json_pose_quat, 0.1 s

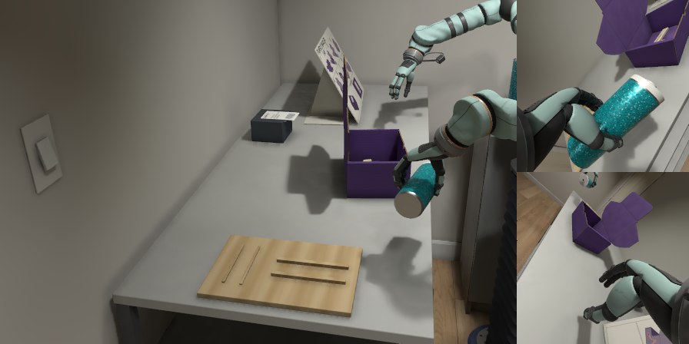R 446 -423 122, 14 9 -99, 63 76 15, 50, tips 12 8 105, 18 71 105, 4 70 105. L 499 328 161, 0 -5 -100, -91 42 -2, 52, tips 13 -7 105, 18 -72 106, 3 -72 105. Base. Camera 681 1336 666, 13 -90 -42, -99 -12 -5
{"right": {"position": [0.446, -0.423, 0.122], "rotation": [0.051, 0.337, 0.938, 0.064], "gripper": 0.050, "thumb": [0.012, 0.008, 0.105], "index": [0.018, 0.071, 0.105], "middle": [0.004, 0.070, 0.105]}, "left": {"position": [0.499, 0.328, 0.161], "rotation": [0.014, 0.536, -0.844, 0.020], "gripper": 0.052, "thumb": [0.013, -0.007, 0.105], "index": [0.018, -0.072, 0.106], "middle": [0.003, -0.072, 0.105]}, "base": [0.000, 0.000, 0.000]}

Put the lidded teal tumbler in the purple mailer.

{"right": {"position": [0.447, -0.423, 0.122], "rotation": [0.051, 0.337, 0.938, 0.063], "index": [0.017, 0.070, 0.105], "middle": [0.004, 0.071, 0.106]}, "left": {"position": [0.500, 0.329, 0.160], "rotation": [0.015, 0.536, -0.844, 0.021], "gripper": 0.037, "thumb": [0.014, -0.028, 0.102], "index": [0.017, -0.058, 0.104], "middle": [0.003, -0.064, 0.104]}, "base": [-0.022, -0.035, 0.009]}
